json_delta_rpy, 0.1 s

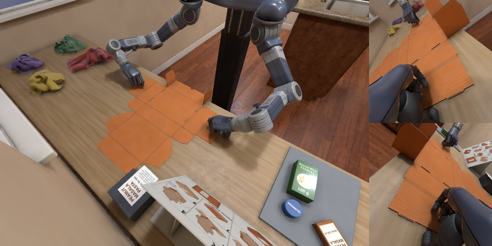R 474 -301 0, 2 14 -99, 10 99 14, 26, tips 16 19 106, 16 75 108, 6 44 74, -10 40 66, -22 39 60. L 485 249 -1, 1 -14 -99, -7 99 -14, 26, tips 17 -19 106, 16 -75 108, 6 -44 74, -10 -40 66, -22 -39 59. Base. Camera 922 412 638, -47 -39 -79, -61 79 -2

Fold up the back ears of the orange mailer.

{"right": {"position": {"x": 1.0, "y": 2.5, "z": -0.1}}, "left": {"position": {"x": -0.2, "y": -1.6, "z": -0.2}, "thumb": {"thumb_x": -0.4, "thumb_y": -0.1, "thumb_z": 1.0}}}
